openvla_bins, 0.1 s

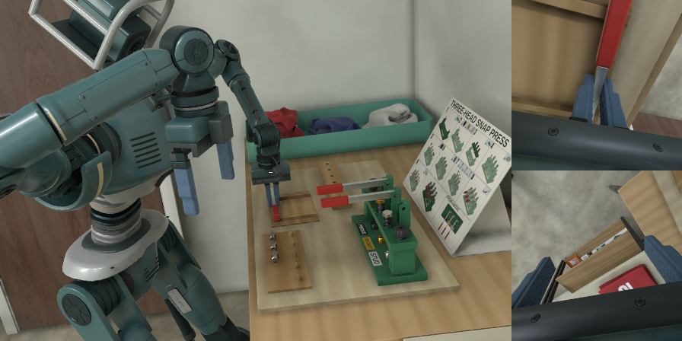R -69 26 800, 12 91 39, 38 -40 83, 110. L 53 93 1558, 12 91 39, -99 13 -1, 10. Base. Camera 735, -12 -91 -39

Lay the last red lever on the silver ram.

128 128 128 128 128 128 255 128 120 121 128 131 129 0 128 128 128
